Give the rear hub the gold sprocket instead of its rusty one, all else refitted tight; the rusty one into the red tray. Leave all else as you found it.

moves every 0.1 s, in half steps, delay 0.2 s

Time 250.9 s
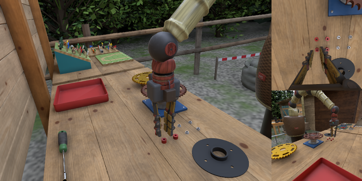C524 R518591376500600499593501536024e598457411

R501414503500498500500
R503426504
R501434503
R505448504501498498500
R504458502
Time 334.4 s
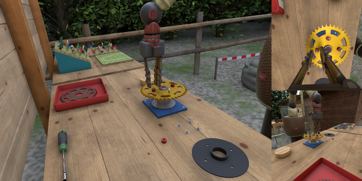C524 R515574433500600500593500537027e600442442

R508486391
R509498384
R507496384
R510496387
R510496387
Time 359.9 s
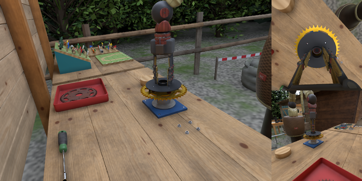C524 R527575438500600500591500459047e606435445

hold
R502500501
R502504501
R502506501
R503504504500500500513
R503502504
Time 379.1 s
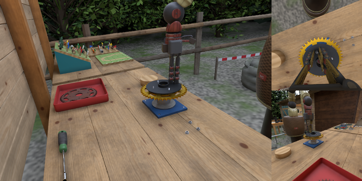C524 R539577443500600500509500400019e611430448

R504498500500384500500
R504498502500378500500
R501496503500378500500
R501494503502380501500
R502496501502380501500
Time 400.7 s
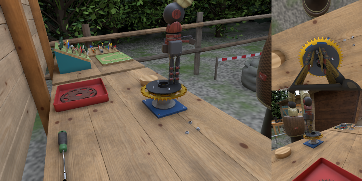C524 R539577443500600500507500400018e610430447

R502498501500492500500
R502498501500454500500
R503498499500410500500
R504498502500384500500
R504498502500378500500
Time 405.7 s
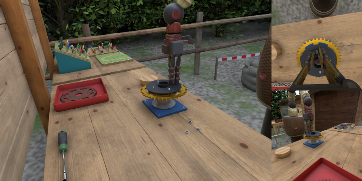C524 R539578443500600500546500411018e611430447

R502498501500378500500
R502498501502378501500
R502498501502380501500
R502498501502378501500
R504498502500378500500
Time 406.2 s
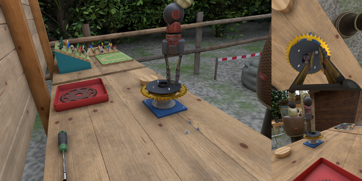C524 R539578443500600500600500495019e611430447

R504498502500378500500
R503498504500380500488
R501498503502380501500
R501498503502386501481
R502498501500424500500
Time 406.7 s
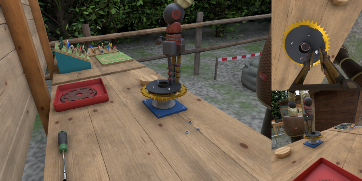C524 R539578443500600500555500584019e610430448

R504498502500468500500
hold
hold
hold
hold
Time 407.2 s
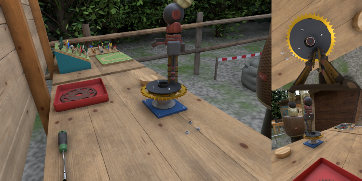C524 R539577443500600500513500599008e610430447

hold
R503498504500548500500
R503498504500594500500
R501498503500620500500
R503498504500622500500
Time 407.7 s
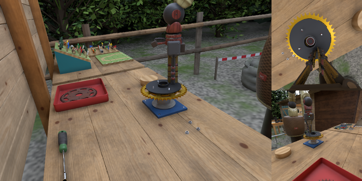C524 R539577443500600500532500595007e610430447

R503498504500624500500
R503498504499624502500
R503498504499624502500
R503498504498622499500
R503498504498622499500
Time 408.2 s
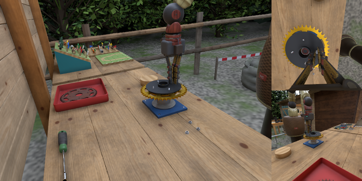C524 R539578443500600500598500520007e611430447

R503498504498622499500
R505498504499620502500
R505498504499620502500
R505498504500622500500
R504498502498614499512
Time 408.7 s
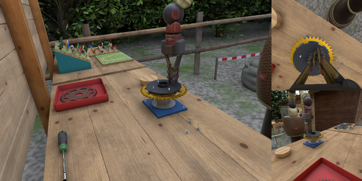C524 R539578443500600500574500432007e610430448

R504498502498574499500
R504498502500532500500
hold
hold
hold
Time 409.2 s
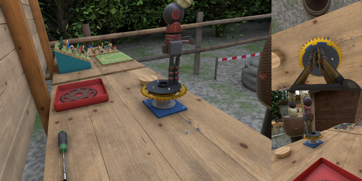C524 R539577443500600500507500400009e610430448

hold
hold
R502498501500492500500
R502498501500458500500
R503498499500418500500
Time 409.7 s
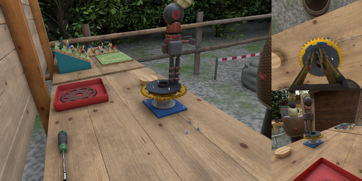C524 R539578443500600500507500400018e610430447

R504498500500396500500
R504498502500390500500
R503498504500390500500
R503498504500390500500
R501498503502390501500
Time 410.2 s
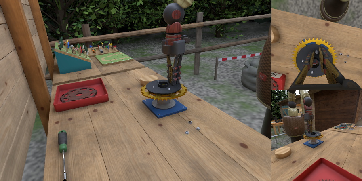C524 R539578443500600500573500431019e610430448

R502498501502390501487
R502498501500392500500
R504498502500398500481
R503498504500432500500
hold
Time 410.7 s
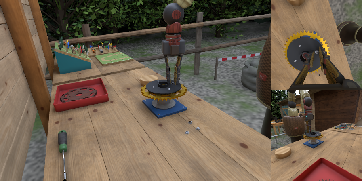C524 R539578443500600500598500518019e610430448

hold
hold
hold
hold
hold
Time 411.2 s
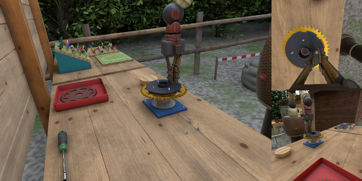C524 R539578443500600500592500538008e610430448

R505498503500500500511
R504498502
hold
R504498502500496500500
R504498502500466500500
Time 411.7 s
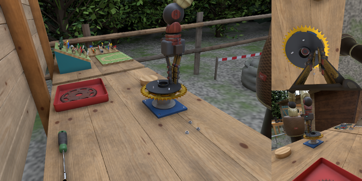C524 R539577443500600500592500538012e610430448

R504498502500438500500
R504498502502448501500
hold
hold
hold
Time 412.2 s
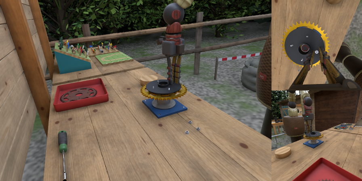C524 R539578443500600500576500565018e610430447

R503498504500500500491
R503498504500500500491
R502498501500500500491
R502498501
R502498501499500502487
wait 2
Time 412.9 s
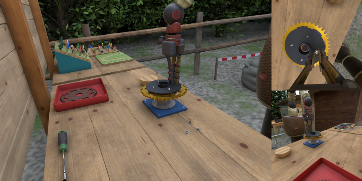C524 R539578443500600500576500565009e610430447

hold
hold
hold
hold
hold
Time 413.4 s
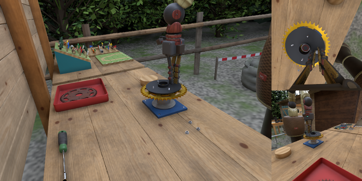C524 R539578443499600500576501565008e610430447

hold
hold
R504522502
R504540502501506498500
R504544502500536500500
R503544504498570499500
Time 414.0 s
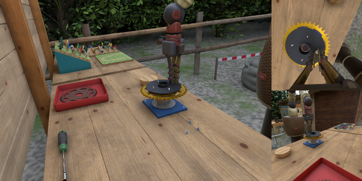C524 R539578443499600500577501564007e610431447

R503544504498592499500
R503544504499598497500
R503544504498600499500
R504540502498594499500
R504522502500562500500
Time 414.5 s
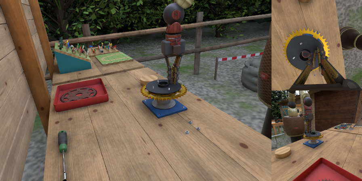C524 R538578443500600500600500499007e609432447

R504504502501528498500
R504498502
hold
hold
R502498501501502503510
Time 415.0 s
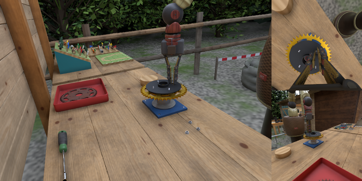C524 R539578443501600500596499472008e610431448

hold
hold
hold
hold
hold
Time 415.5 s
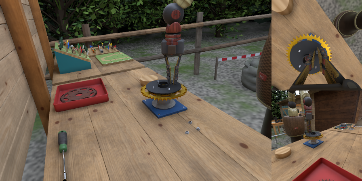C524 R538577443500600500596500471017e610430448

R504498500
R504492500
R504486500
R502486501
R502486501500500500504
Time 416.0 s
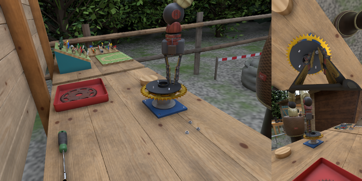C524 R539577443500600500596500471019e611430447

R503474499
R505458489500502500500
R512460461499510502500
R521474433500516500500
R524488409500522500500
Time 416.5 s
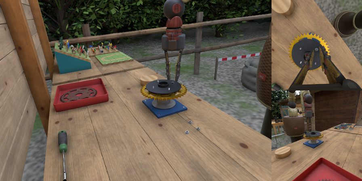C524 R539570440500600500595500469023e614425446

R526494399498524499500
R528498396498526499500
R527498398498526499500
R525510401497524501500
R525528412497522501500
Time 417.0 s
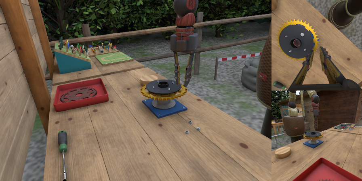C524 R545569415500600501586500450023e617424433

R520556441498514499500
R510574469498508499500
R503580493
R502570501
R503556504
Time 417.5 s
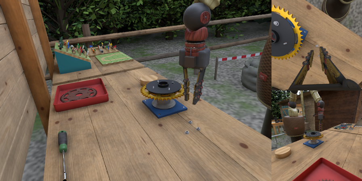C524 R549584401500600500580500440023e613434424

R504544502
R504532502
R504522502
R502510501
hold
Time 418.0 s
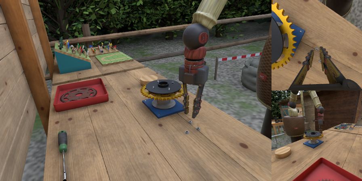C524 R549595401500600500580500440023e609440423

hold
hold
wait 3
R501510503
R501524503
R501534503
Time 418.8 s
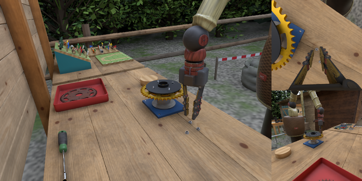C524 R549596401500600500580500440023e608442423

R502530501
R502522501
R502514501
hold
R504500502
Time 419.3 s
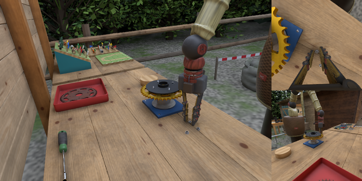C524 R548603401500600500580500440023e606448422

R504500502500500500484
hold
hold
hold
hold
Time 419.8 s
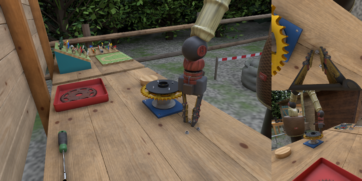C524 R548604401500600500580500440022e606448422

hold
hold
hold
hold
R503500504500500500497
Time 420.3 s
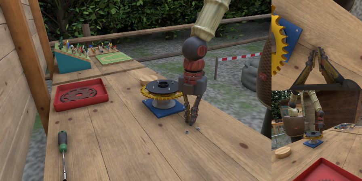C524 R548604401500600500580500440007e606448422

hold
hold
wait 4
R504478502
R504454502
R502422501
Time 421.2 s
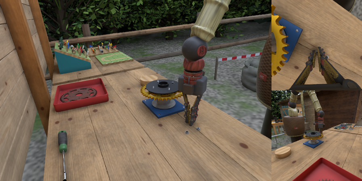C524 R548604401500600500580500440007e606448422

R504406502
R503390504
R498384508500496500500
R484392528500480500500
R469412551501462498500
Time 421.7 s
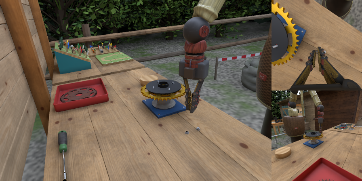C524 R549584402500600500580500440007e614431425

R453448575501444498500
R444478584501436498500
R448498584503438499500
R454500571502446501500
R467504555501458503500
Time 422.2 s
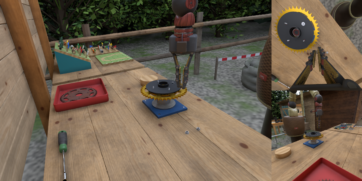C524 R539569416501600499597499476007e612428435

R478512541501468503500
R491518522502482501500
R497518510
hold
R502502501
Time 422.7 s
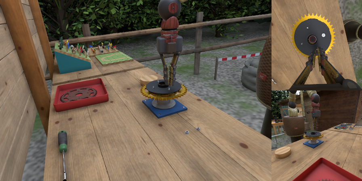C524 R532573427500600500600500505007e608432439

hold
hold
hold
hold
hold
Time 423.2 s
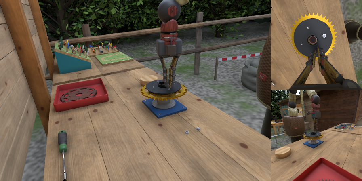C524 R531574427500600500600500505007e608432439

R504500502
R504502502
R504506502
R502506501
R502508501
R502506501
R504504502
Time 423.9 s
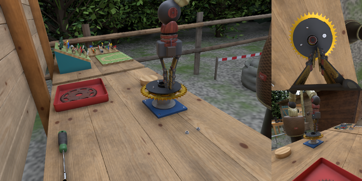C524 R531576427500600500600500505007e607434439

hold
hold
R503498504499550502500
R503498504499598502500
R503498504497626501500
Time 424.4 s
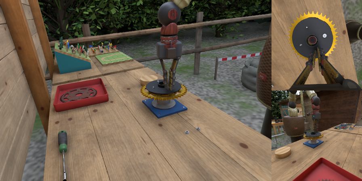C524 R531577427500600500600500503007e607434439

R503498504498628499500
R503498504498630499500
R503498504500630500500
R504498502499630502500
R504498502499630502500
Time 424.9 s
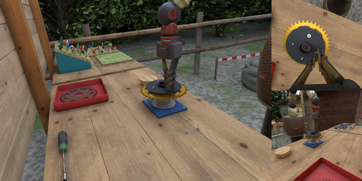C524 R532577427500600500551500414007e607434439

R504498502497628501500
R504498502497628501500
R504498502497630501500
R504498502500630500500
R502498501500628500500
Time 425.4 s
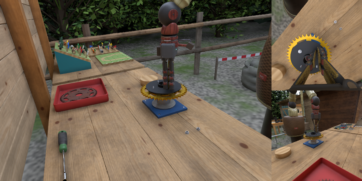C524 R532577427500600500445500416007e607434439

R502498501499620502512
R502496501499580502500
R501496503499534502500
hold
hold
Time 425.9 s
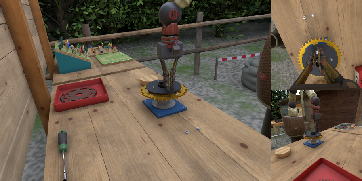C524 R532577427500600500400500492007e607434439

R504496502500500500500
hold
hold
R502496501500492500500
R502496501500450500500
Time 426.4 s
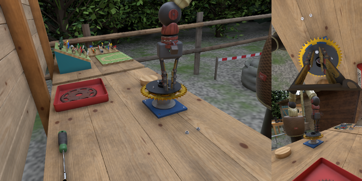C524 R532577427500600500400500493019e607434439

R502498501500404500500
R501498503500378500500
R503496504500372500500
R503496504500370500500
R504496502500370500500
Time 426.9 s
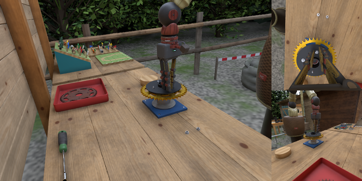C524 R532577427500600500433500426019e607434439

R502496501502372501500
R502496501502372501500
R502496501502372501500
R504498502501370498500
R504496502500370500500
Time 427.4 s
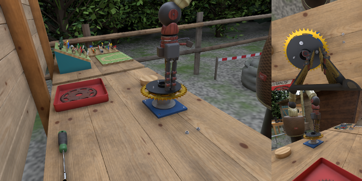C524 R532577427500600500526500403019e607434439

R504496502500370500487
R501496503502372501500
R502496501502380501481
R502496501500420500500
R504496502500466500500
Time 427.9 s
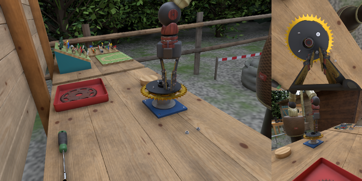C524 R532577427500600500600500490015e607434439

hold
hold
hold
hold
hold
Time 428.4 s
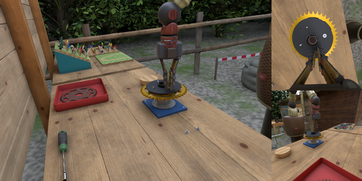C524 R531577427500600500600500505007e607434439

R503498504500550500500
R503498504498600499500
R503498504498628499500
R503498504498628499500
R503498504500628500500
R504498502499628502500
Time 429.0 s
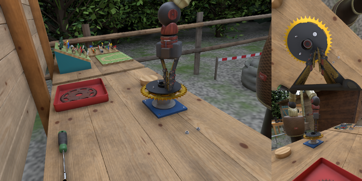C524 R532577427500600500576500435007e607434439

R504498502499628502500
R504498502497630501500
R504498502498630499500
R504498502497630501500
R504498502499628502500
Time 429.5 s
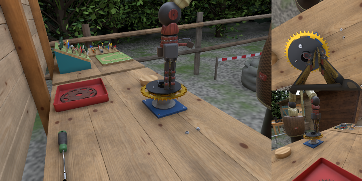C524 R532577427500600500475500403007e607434439

R504498502499628502500
R504498502498628499500
R502498501497622501512
R502498501499580502500
R502498501500534500500
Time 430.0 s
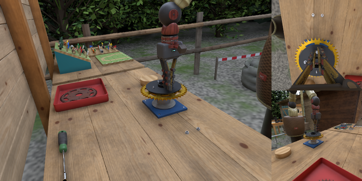C524 R532577427500600500403500478007e607434439

R501498503500506500500
hold
hold
R504496502
hold
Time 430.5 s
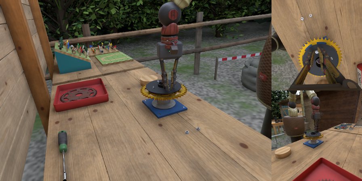C524 R532577427500600500400500493018e607434439

R502496501500492500500
R502498501500450500500
R501498503500404500500
R501496503500378500500
R501494503500372500500
